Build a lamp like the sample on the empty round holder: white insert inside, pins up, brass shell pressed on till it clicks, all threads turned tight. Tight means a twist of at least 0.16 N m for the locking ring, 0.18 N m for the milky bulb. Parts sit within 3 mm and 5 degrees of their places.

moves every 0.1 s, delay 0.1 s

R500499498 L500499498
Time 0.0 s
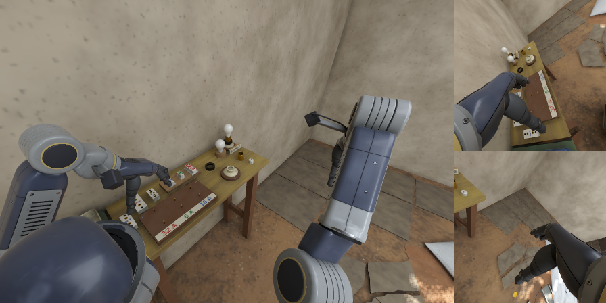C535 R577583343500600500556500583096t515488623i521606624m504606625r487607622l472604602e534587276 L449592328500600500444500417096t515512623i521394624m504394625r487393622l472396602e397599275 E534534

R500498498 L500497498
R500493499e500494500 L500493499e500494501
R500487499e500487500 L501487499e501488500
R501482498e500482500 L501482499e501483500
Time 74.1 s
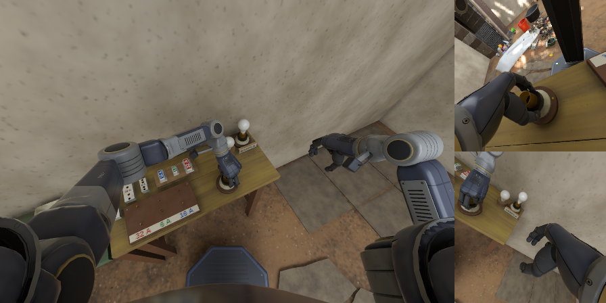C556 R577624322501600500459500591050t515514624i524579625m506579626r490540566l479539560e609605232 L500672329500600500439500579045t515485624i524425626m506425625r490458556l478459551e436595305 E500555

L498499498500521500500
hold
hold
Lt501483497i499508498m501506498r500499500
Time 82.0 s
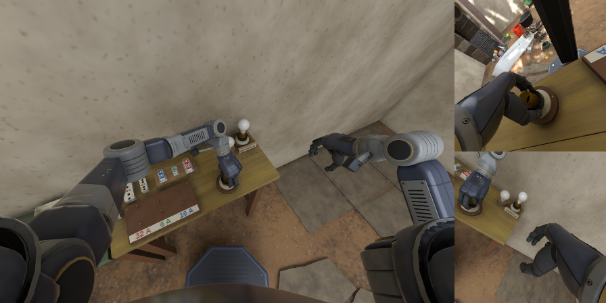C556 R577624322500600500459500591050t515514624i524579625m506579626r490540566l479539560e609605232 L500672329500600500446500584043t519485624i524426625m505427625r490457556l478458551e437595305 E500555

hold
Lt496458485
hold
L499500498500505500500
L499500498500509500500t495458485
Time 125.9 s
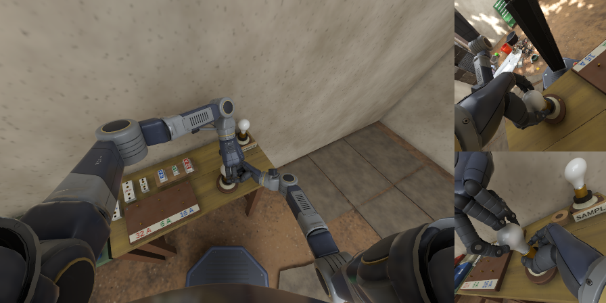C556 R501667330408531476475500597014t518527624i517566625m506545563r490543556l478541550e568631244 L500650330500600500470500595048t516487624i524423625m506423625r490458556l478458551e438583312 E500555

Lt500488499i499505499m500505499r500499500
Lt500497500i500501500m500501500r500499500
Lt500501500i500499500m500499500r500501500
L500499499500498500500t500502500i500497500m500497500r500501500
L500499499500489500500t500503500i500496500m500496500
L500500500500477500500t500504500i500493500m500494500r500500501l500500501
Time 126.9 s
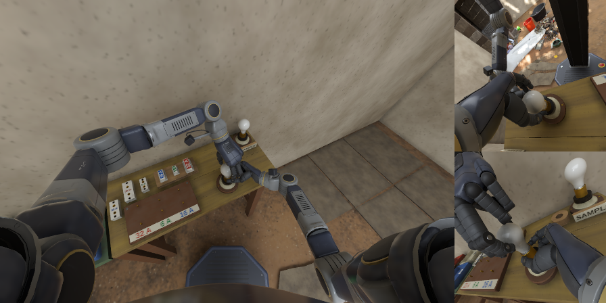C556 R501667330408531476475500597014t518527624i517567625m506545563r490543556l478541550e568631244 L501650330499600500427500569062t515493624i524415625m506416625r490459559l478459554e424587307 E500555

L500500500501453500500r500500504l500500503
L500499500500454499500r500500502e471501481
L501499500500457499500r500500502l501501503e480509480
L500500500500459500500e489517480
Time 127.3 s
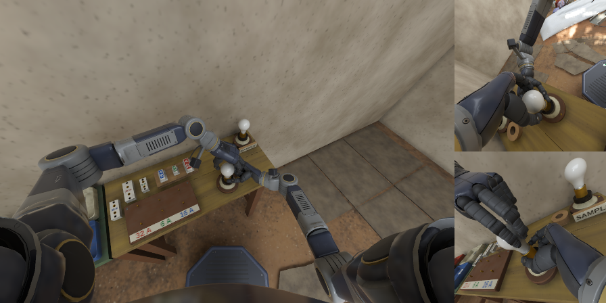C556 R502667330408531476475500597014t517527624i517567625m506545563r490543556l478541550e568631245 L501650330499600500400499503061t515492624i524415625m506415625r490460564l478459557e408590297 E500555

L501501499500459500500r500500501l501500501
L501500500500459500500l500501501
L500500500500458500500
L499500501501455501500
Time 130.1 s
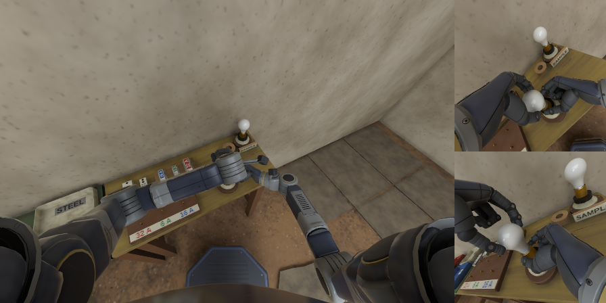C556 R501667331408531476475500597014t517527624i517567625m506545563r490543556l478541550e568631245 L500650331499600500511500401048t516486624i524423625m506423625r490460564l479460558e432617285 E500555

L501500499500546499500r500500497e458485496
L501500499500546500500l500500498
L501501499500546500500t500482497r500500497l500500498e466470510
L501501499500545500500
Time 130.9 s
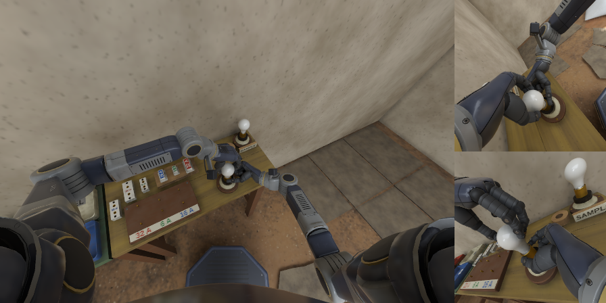C556 R501667330408531476475500597014t517527624i517567625m506545563r490543556l478541550e568631245 L501650330499600500405499469048t515486624i523423625m506423625r491459558l479460553e405595292 E500555

L501500499500531500500
L501500499500520500500
L501500499500509500500r500499499l500499499
hold
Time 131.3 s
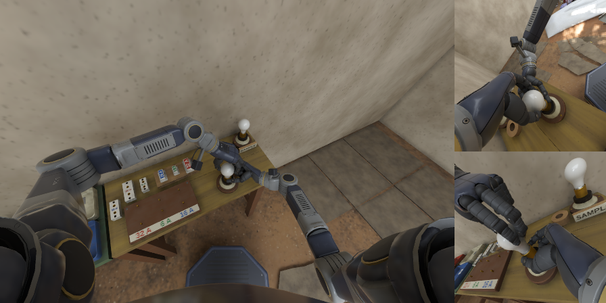C556 R501667330408531476475500597014t517527624i517567625m506545563r490543556l478541550e568631245 L501650330500600500400500506048t515486624i523423625m506423625r490458557l478459551e408591297 E500555

hold
L500501499t501478496i499512498m500511497
L500501499500501500500t502465491i499518496m500517495l500501501
L500501499500505500500t503460488i499521495m500520493
L501501499499510500500t503459487i498522495m500521493
L501501499499516500500l501500500
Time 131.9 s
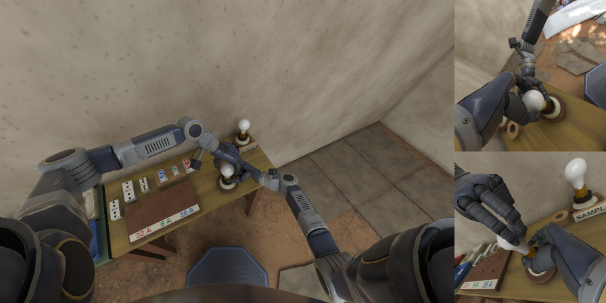C556 R502667330408531476475500597014t517527624i517567625m506545563r490543556l478541550e568631245 L501650330500600501401500510047t515485624i524424625m506424625r490458556l478459551e409592297 E500555

L500501499500520500500r500499500e513496510
L500501498500521500500
L500502498500522500500
L500501498499522500500
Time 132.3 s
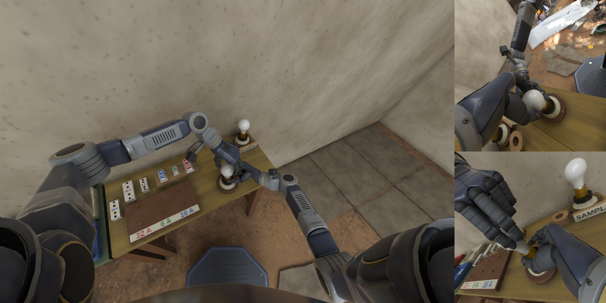C556 R501667330408531476475500597014t517527624i517567625m506545563r490543556l478541550e568631245 L501650330500600500407499536046t517485624i524423625m505424625r490457556l478459551e414591301 E500555

L500501498499521500500t499460487
L500502498500518500500
L500502498500514500500e512495508
L499501497499509500500t494459487m501519494
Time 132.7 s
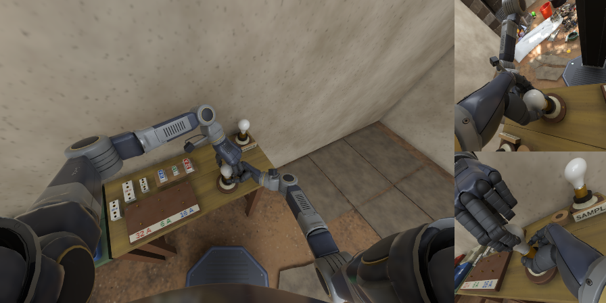C556 R501667330408531476475500597014t517527624i517567625m506545563r490543556l478541550e568631245 L501650330500600501421499561046t521485624i523423625m505425625r490457556l478459551e421589305 E500555

hold
Lt490459487
hold
Lt497469493i500517497m501514496
Lt496489499i500506500m501505499
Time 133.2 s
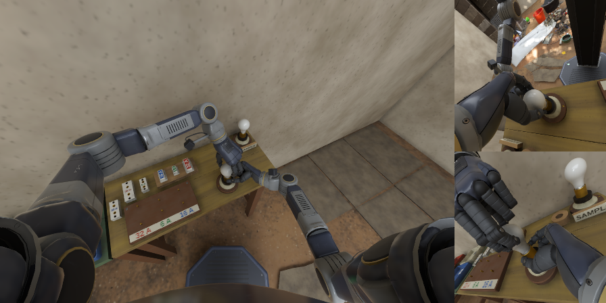C556 R501667330408531476475500597014t517527624i517567625m506545563r490543556l478541550e568631244 L501650330500600500424500565046t523485624i523423625m505426625r490457556l478459551e423588306 E500555

Lt500501500i500499500m500499500
Lt500502500i500498500m500498500
L498500498t500502500i500497500m500497500
L499489499t500503500i500496500m500497500
L500477500t496510500i500489500m501488500r500502503l500501501
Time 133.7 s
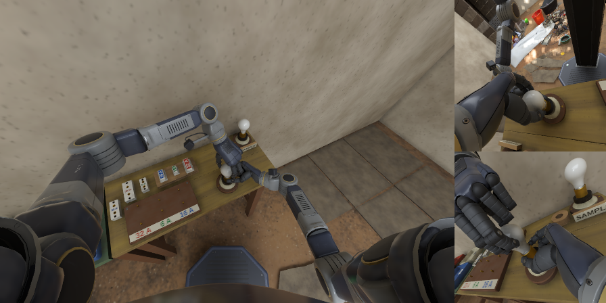C556 R501667330408531476475500597014t517527624i517567625m506545563r490543556l478541550e568631245 L501650330500600500425500567051t523488625i523421626m504423625r490457556l478459551e423588306 E500555

L501473500t495516500i501481500m501481500r500501503l500502505
L501475500t494513500i501486500m501484500r500502507l500501504
L500484500t496506499i501494499r500500504l500501503
Lm501498500r500500504l500500502e499494502
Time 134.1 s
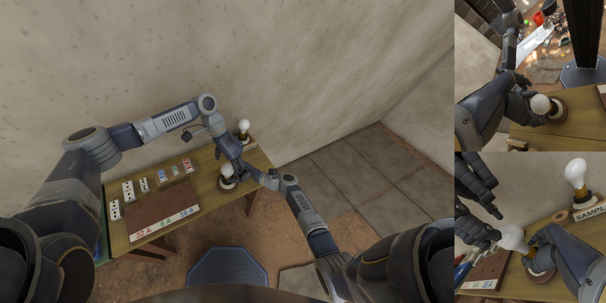C556 R502667330408531476475500597014t517527624i517567625m506545563r490543556l478541550e568631245 L501640330500600500426500567083t518503625i523403626m505405626r490458560l478460555e422584307 E500555

Lr500500502
Lt499500500l501500502
Rt498529489i503470487 L499500499r500500502
R501503499t499510497i501489497 L495499499500498500500r500500502l500500502
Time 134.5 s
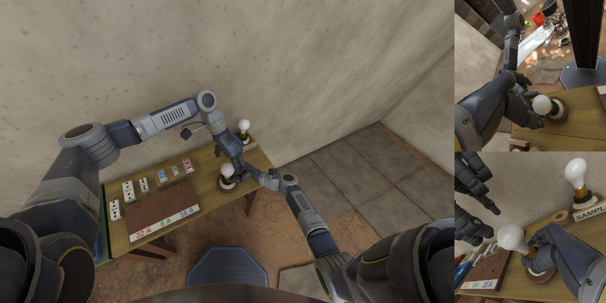C556 R502667330408531476475500597014t517527624i517567625m506545563r490543556l478541550e568631245 L501638330500600500426500567085t516503624i524404625m506403626r490459564l478460557e421583308 E500555

R500502499t500499500i500501500 L490497499500495500500r500501501l500500502
R500500498t500498500i501502500 L482495498500490500500r500501501
R500498498t499498500i500503500 L474494497500486500500
R499498498t499497500i500504500 L469493495500484500500
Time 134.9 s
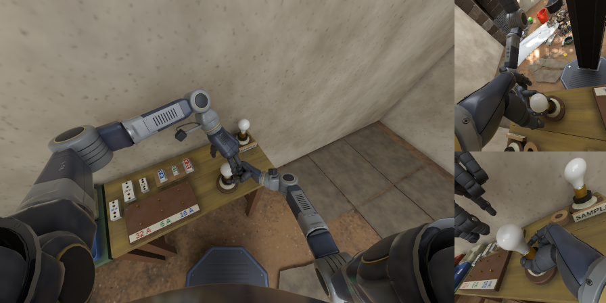C556 R501667330408531476475500597018t518524624i518569625m506545563r490543556l478541550e567631244 L496637329500600500420500561085t515503624i524404625m506403626r490460566l479461559e415583304 E500555

R500498498t498487499i499512500m500499505r500499504l501498502 L467493496500483500500e465499475
R504498499t498484500i498514500m500499506l500498505 L466493496500483500500e466498473
R509497501t498489500m500500506r500498507l500499504 L466494497500483500500e469500471
R515494503m500500506r500499503l500499506 L467494497500483500500e472500470
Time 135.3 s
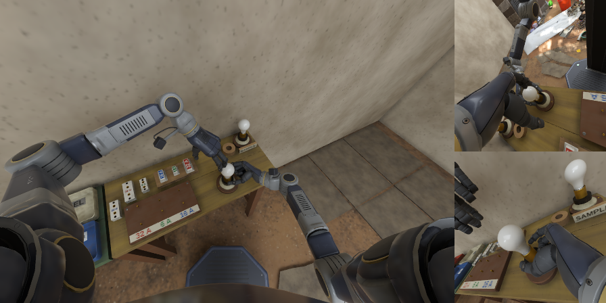C556 R502666330408532476475500597033t516513624i517580625m506544567r490542559l479540553e568631244 L482634328500600500408500538085t515503624i524404625m506403626r490460566l479461560e400584293 E500555

R521491504i499501500m500500505r500500502 L467493496500483500500e475500469
R527488506r500500502l501500504 L467493496500483500500e477499468
R531484507m500500502 L467494496500483501500
R536479508r500500502 L467494497500483501500
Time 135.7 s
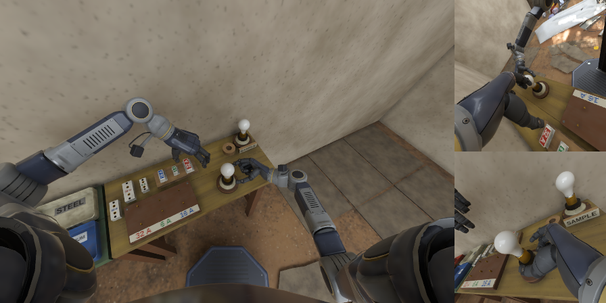C556 R511663332408532476475500597040t515509624i515584625m506544573r490541563l478539559e571630245 L467631327500600500401500512085t515503624i524404625m506403626r490460566l479461560e388584279 E500555

R539477509r500500502 L468493497500483500500
R538477509e524491509 L467493496500483500500e486497468
R535478509e524490510 L467494496500483500500e488495468
R527483506 L467494496500483500500
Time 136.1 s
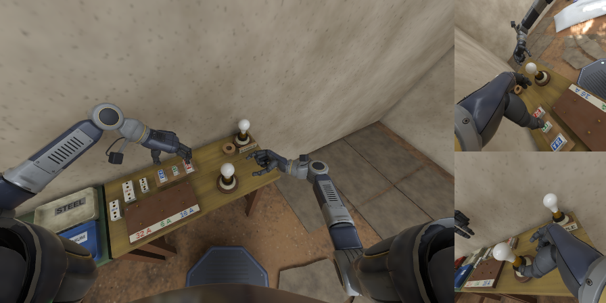C556 R527653337408532476475500597040t515509624i515584625m506544574r490541565l479539560e580627247 L452629326500600500401500486085t515503624i524404625m506403626r490460566l479461560e380583264 E500555

R517489503 L467493497500483500500
R508494501 L467493497500483500500
L467494496500483501500e495495472
L468494496500484501500e496493475
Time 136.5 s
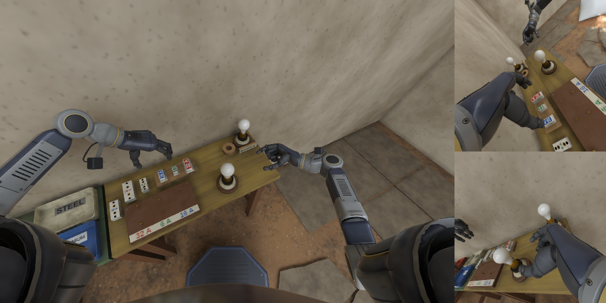C556 R536648339408532476475500597040t515509624i515584625m506544574r490541565l479539560e585624249 L437626325500600500408500460085t515503624i524404625m506403626r490460566l479461560e377583249 E500555

L471494497500485500500e498495477
L479495498500488500500
L487497498500493500500
L494499498500497500500
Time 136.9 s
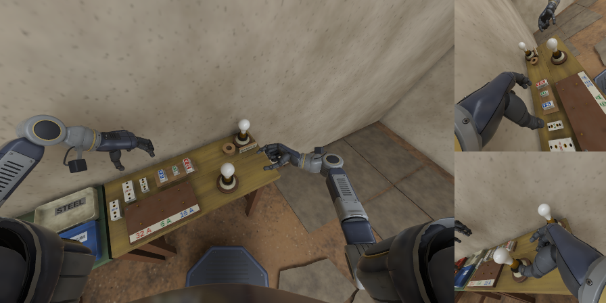C556 R536648339408532476475500597040t515509624i515584625m506544574r490541565l479539560e585624249 L425624324500600500420500441085t515503624i524404625m506403626r490460566l479461560e376581239 E500555

L498499499
hold
hold
hold
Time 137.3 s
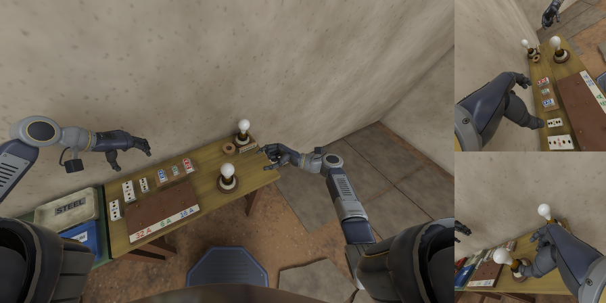C556 R536648339408532476475500597040t515509624i515584625m506544574r490541565l479539560e585624249 L423623324500600500421500438085t515503624i524404625m506403626r490460566l479461560e376581238 E500555

hold
hold
L501499499
hold
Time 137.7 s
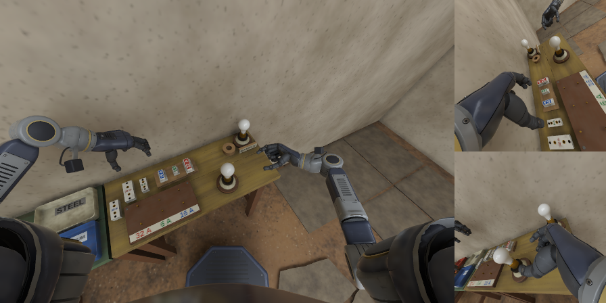C556 R536648339408532476475500597040t515509624i515584625m506544574r490541565l479539560e585624249 L423623324500600500421500438085t515503624i524404625m506403626r490460566l479461560e376581238 E500555

hold
hold
hold
hold
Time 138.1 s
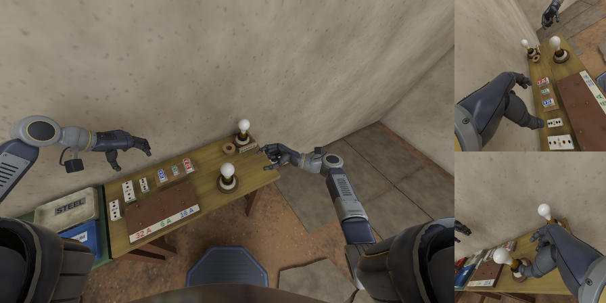C556 R536648339408532476475500597040t515509624i515584625m506544574r490541565l479539560e585624249 L423623324500600500421500438085t515503624i524404625m506403626r490460566l479461560e376581238 E500555

done
